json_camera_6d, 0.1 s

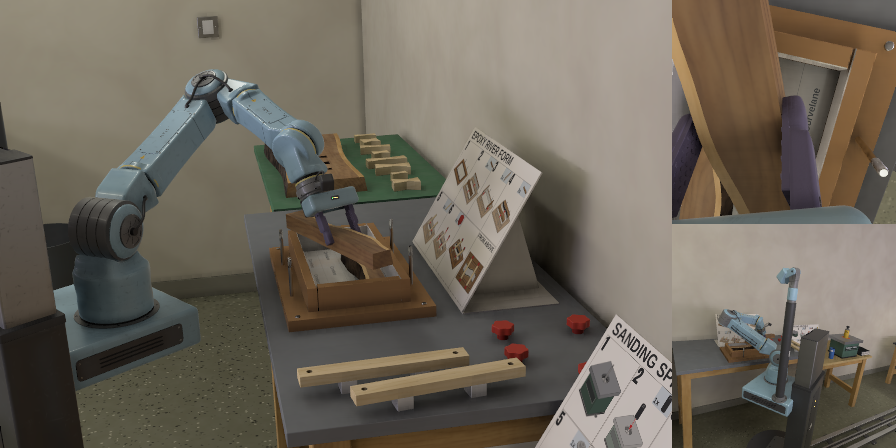R -9 26 1701, 33 92 -19, -84 21 -50, 51. Base. Camera 693, -5 -95 -31
{"arm": {"position": [-0.009, 0.026, 1.701], "rotation": [0.420, -0.323, -0.848, -0.844, 0.206, -0.496], "gripper": 0.051}, "base": [0.000, 0.000, 0.000]}

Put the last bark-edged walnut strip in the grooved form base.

{"arm": {"position": [-0.024, 0.014, 1.739], "rotation": [0.294, -0.289, -0.911, -0.924, 0.157, -0.348], "gripper": 0.042}, "base": [0.000, 0.000, 0.000]}
